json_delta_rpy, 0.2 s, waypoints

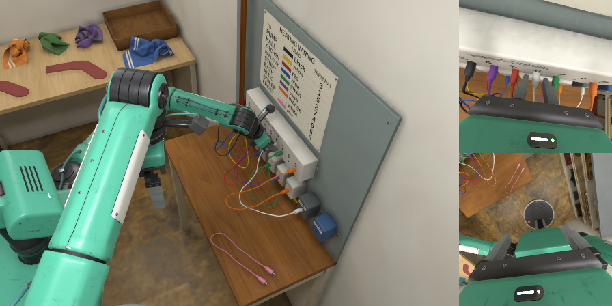R 348 6 1533, 0 0 -100, 0 -100 0, 110. L 712 447 1098, 55 16 -82, 27 -96 0, 30. Base. Camera 417 -467 2110, 10 66 -74, 99 -16 -1

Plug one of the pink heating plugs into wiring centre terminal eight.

{"right": {"position": {"x": -0.3, "y": -0.1, "z": 0.0}, "rotation": {"roll": 0.0, "pitch": -0.1, "yaw": 0.0}}, "left": {"position": {"x": -13.7, "y": -4.5, "z": 7.4}}, "base": {"forward": 0.2, "left": 0.1, "turn_left": 0.0}}
